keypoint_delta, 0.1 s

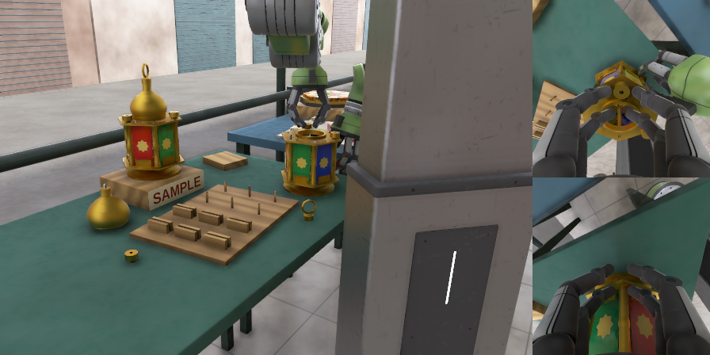R 190 380 1152, -31 93 -20, 54 0 -84, 17, tips 19 -17 147, 18 17 147, -18 17 147, -18 -16 147. L 113 256 1147, 1 99 -12, 100 0 7, 28, tips 19 22 147, 18 -22 147, -18 -16 145, -18 15 145. Base. Camera 422, 0 34 94, 100 0 0

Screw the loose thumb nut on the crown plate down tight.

R500506498503501500503501500t500500500i500500500m500505503r500498500 L501500502510499528517499479t500501499i500498500m500495501r500506501 B500500500
